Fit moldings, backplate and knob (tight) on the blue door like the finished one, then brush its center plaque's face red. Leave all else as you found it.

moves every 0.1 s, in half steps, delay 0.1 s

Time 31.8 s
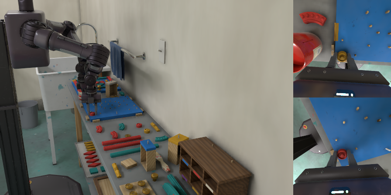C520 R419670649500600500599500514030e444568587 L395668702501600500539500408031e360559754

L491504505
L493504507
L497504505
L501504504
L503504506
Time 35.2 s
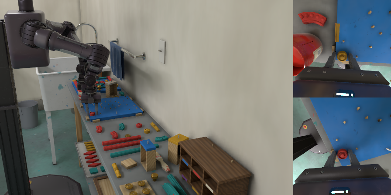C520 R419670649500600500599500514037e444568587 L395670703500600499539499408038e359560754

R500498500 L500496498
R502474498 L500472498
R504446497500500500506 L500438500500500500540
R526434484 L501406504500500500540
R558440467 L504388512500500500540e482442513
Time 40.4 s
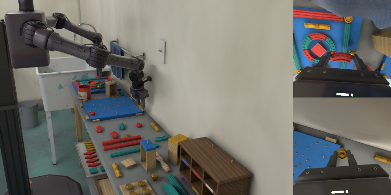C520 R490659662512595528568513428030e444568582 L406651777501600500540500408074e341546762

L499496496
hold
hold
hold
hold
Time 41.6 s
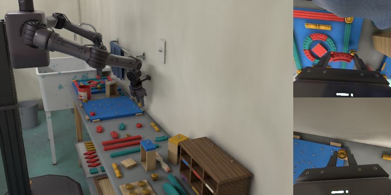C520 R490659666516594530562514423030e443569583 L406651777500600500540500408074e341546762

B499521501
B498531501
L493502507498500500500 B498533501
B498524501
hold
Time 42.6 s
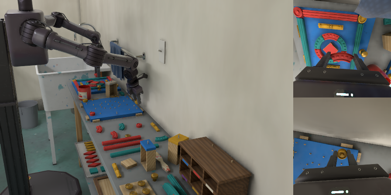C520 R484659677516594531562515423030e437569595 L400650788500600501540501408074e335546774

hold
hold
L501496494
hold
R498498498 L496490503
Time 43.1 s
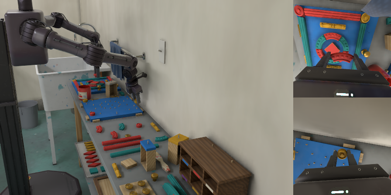C520 R483659679516594530562514423030e437569596 L398651790500600500540500408074e335546774

L487472520
L477450538
L471432551
L470424555
L476436544
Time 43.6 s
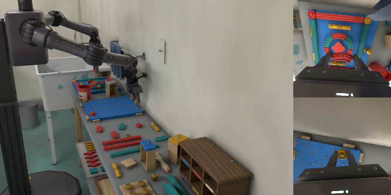C520 R483659679516594530562514423030e437569596 L395641798500600500540500408074e330543775

L484456529
L492478513
L496492503
hold
hold
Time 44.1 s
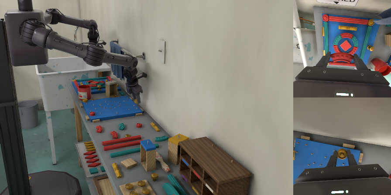C520 R483659679516594530562514423030e437569596 L391632805500600500540500408074e327540775

hold
hold
hold
L497496494
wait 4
Re493520505
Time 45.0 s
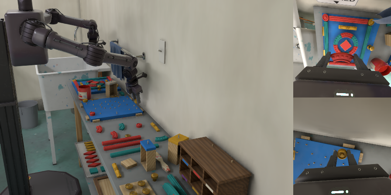C520 R483659679516594530562514423030e437569596 L391631805500600500540500408074e327540775

Re486536504
Re484538504
Re485536506
Re483536509
Re481534511
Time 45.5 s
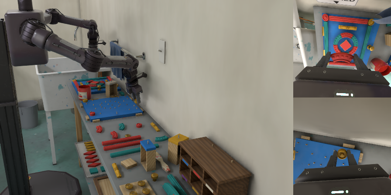C520 R483659679516594530562514423030e433579595 L391631805500600500540500408074e327540775

Re481534511
Re482534513
Re480532515
Re482526515
hold
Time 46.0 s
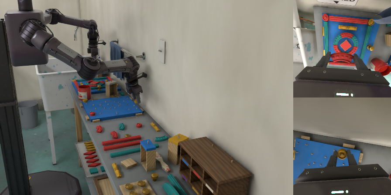C520 R483659679516594530562514423030e429586596 L391631805500600500540500408074e327540775

hold
hold
R499502494494510503500
R499506492487522508500
R499510492482534513500
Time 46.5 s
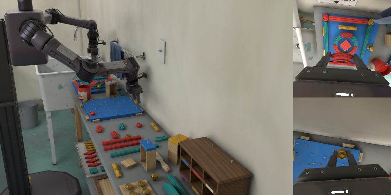C520 R483659678516595526558513419030e428587600 L391631805500600500540500408074e327540775

R499512490478540517500
R497512490479542519500
R495510491481540519500
R495508493484534516500
R493504493490524512500
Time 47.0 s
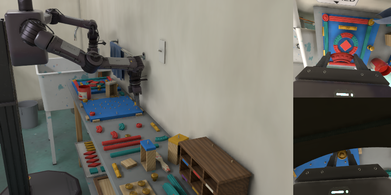C520 R483663677504600504523503403030e428578622 L391631805500600500540500408074e327540775

R493502493495514507500
R495500493
R495498495500500500500
hold
hold
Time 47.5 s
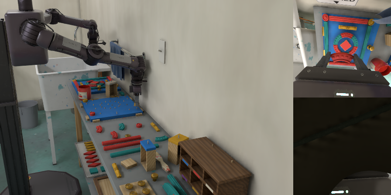C520 R483664677500600500514500401030e428575627 L391631805500600500540500408074e327540775

hold
hold
R493496495
R493494493
hold
hold
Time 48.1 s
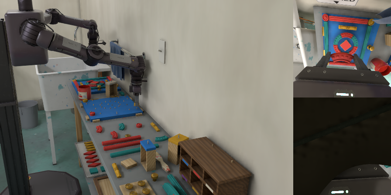C520 R482664676500600500515500401030e428575626 L391631805500600500540500408074e327540775

hold
hold
R497508496
R497518496
R495520495e494502511
R497516494e493508505
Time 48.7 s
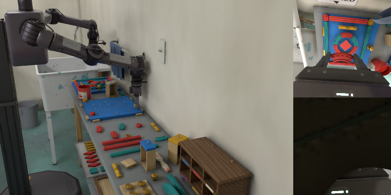C520 R483666677500600500514500401030e428575627 L391631805500600500540500408074e327540775

R497514494
R495510495
R495512495
hold
hold
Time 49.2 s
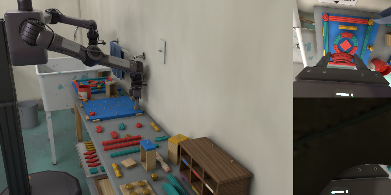C520 R483670676500600500515500401030e427577628 L391631805500600500540500408074e327540775

hold
R495498495
hold
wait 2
R495496495
hold
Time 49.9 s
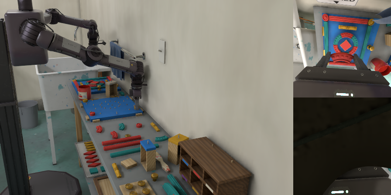C520 R483670676500600500514500401030e427577627 L391631805500600500540500408074e327540775

hold
hold
R495496497500500500510
R495496497500500500507
hold
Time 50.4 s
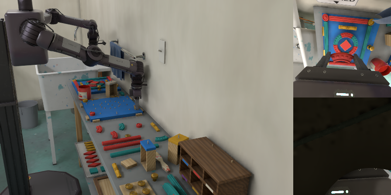C520 R483670676500600500514500401030e427577627 L391631805500600500540500408074e327540775

hold
hold
hold
R499492496504500497500
R504482497508500489500e508518460
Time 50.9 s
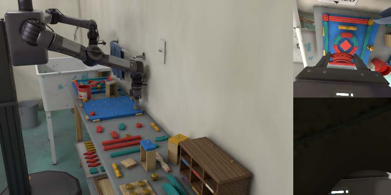C520 R483669677500600500515500401037e427577628 L391631805500600500540500408074e327540775

R500476498514502484500
R492472499516500484500
R481452497514498486500
R465434493512496488500e499520427
R454432491509496493500e502510443
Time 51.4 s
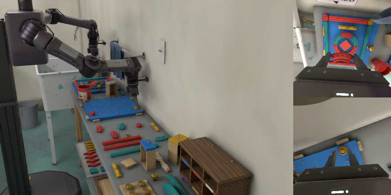C520 R481660676514598512515509402037e428586609 L391631805500600500540500408074e327540775

R450442487500494500500e506496475
R450448489495492507500e529456490
R448452490493492509496e549414487
R440448481490492512500e555386486
R429442474488492512500e547378493
